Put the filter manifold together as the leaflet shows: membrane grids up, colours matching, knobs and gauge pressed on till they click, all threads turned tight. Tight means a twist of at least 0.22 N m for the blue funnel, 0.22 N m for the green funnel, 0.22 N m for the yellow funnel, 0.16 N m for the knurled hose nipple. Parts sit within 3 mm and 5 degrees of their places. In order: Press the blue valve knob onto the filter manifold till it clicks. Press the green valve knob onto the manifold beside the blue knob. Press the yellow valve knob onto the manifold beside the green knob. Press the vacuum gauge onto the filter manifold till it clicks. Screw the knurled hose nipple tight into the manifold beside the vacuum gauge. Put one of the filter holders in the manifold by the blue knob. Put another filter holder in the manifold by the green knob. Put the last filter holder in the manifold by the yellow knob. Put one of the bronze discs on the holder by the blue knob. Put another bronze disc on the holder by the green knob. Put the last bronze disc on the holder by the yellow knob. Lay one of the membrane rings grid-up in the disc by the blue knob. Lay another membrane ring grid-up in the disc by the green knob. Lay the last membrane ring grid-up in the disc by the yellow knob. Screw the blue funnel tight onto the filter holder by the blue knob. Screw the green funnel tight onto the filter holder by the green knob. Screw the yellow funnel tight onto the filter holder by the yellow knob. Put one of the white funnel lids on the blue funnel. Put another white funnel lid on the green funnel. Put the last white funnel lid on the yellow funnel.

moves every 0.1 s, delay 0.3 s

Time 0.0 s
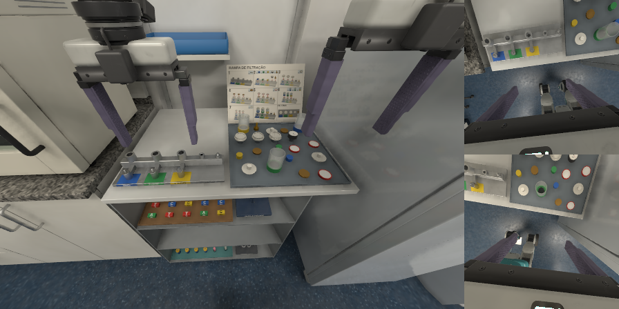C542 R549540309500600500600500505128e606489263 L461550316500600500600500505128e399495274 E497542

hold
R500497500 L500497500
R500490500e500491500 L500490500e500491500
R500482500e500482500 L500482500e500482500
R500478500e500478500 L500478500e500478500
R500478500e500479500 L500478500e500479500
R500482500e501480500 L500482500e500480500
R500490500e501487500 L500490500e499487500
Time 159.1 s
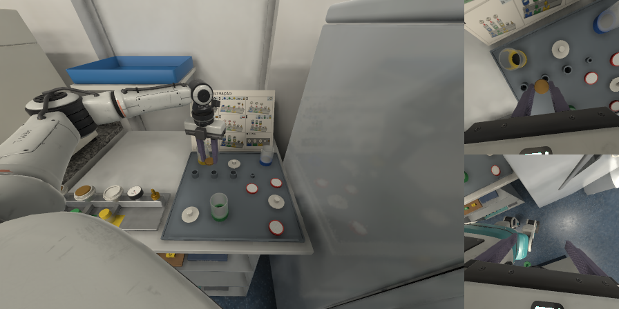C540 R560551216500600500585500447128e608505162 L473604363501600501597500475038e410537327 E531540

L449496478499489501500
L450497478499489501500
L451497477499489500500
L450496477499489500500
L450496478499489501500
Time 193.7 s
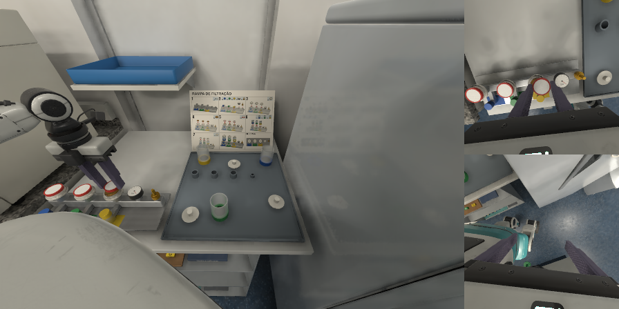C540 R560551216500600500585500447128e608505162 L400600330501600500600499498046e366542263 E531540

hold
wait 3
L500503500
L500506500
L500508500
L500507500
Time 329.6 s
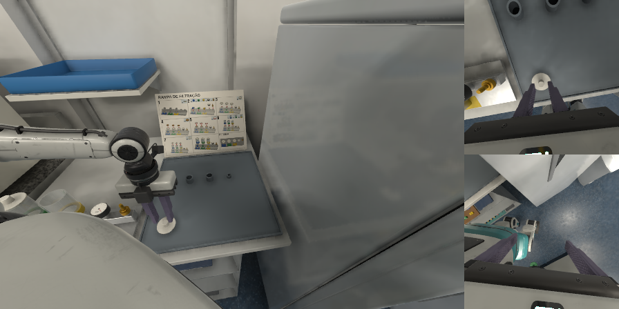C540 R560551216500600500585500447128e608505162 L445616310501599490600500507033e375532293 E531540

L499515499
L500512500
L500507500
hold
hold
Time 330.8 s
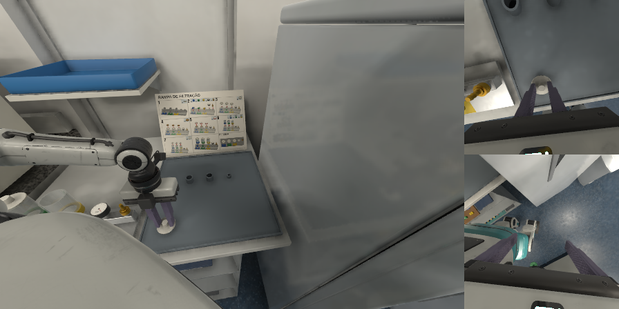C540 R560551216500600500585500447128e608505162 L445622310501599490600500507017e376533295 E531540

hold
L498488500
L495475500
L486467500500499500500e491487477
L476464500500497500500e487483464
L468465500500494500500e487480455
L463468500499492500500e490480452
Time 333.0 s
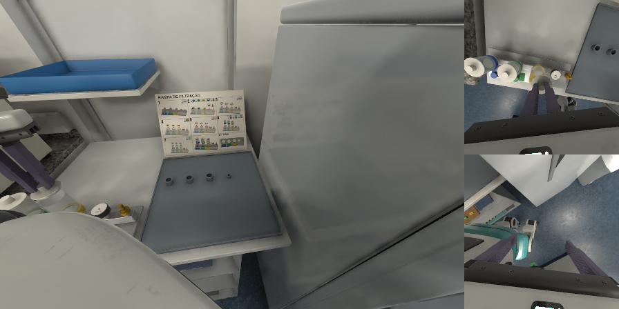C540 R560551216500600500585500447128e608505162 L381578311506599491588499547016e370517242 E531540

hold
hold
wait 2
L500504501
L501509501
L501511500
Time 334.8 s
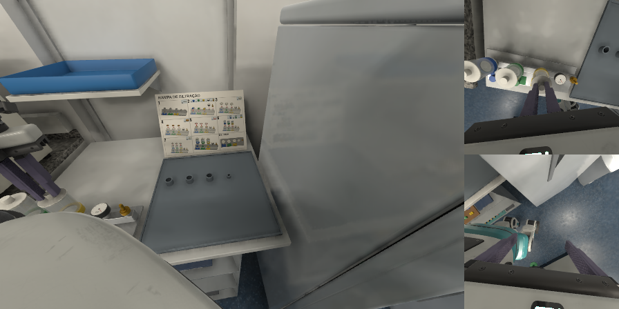C540 R560551216500600500585500447128e608505162 L380585311505599491588500547022e369518243 E531540

L500489500
L502481500500500500540
L515478500501500500540
L529480501502500501540
L541488501503500502540
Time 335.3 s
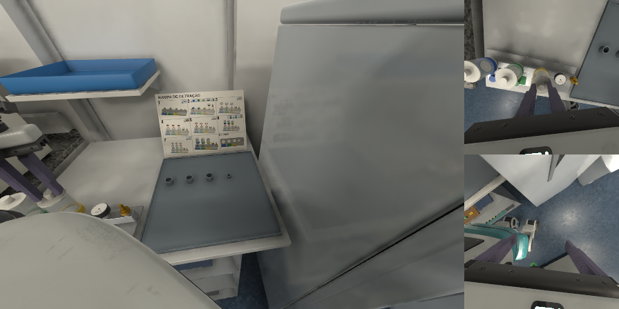C540 R560551216500600500585500447128e608505161 L380583311505599491588500547028e370518242 E531540

L547497501504500502540e499500506
L547500501504500502538
L543500501503500501500
L534501501502500500500
L524501501502500500500
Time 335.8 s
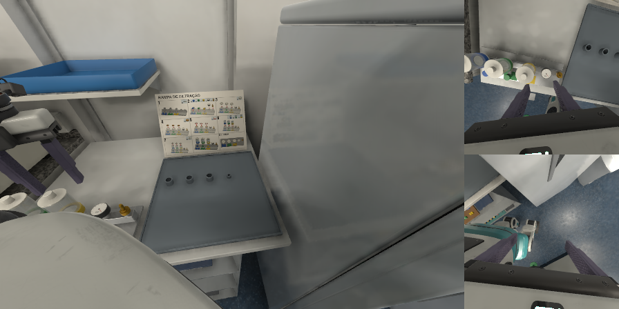C540 R560551216500600500585500447128e608505162 L396575311502600496588501547070e370515244 E531540

L512500500
hold
L500500500
hold
hold
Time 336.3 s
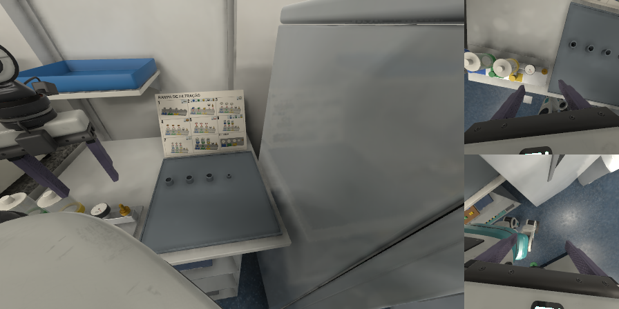C540 R560551216500600500585500447128e608505161 L412575311499600500588501547089e370513250 E531540

hold
hold
hold
hold
hold
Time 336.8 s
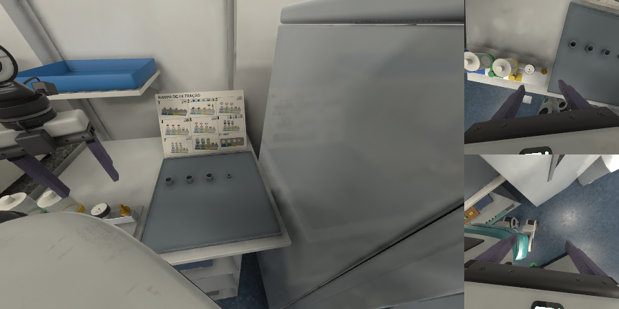C540 R560551216500600500585500447128e608505162 L412575311500600500588500547089e370514250 E531540

hold
hold
hold
hold
hold
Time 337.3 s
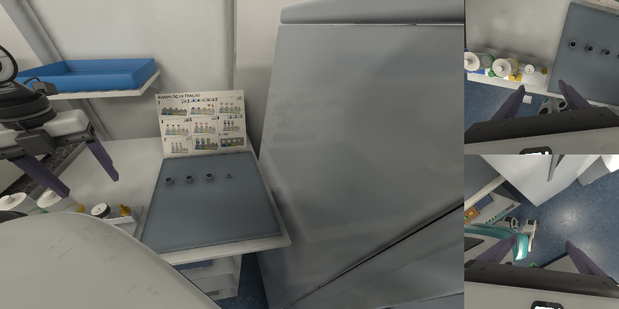C540 R560551216500600500585500447128e608505162 L412575311500600500588500547089e370514250 E531540

done
